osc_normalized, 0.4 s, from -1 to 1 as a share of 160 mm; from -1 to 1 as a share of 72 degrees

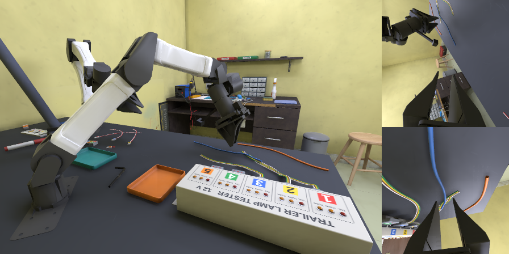R 573 -227 42, 35 -42 -84, 78 62 1, 28. L 288 -23 143, 87 -28 -40, -29 37 -89, 25. Camera 254 -734 279, 31 91 -30, 95 -33 -2

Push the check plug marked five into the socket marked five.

[0.013, -0.009, -0.063, 0.000, 0.002, 0.004, 0.25, 0.000, 0.000, 0.000, 0.000, 0.000, 0.000, 0.33]
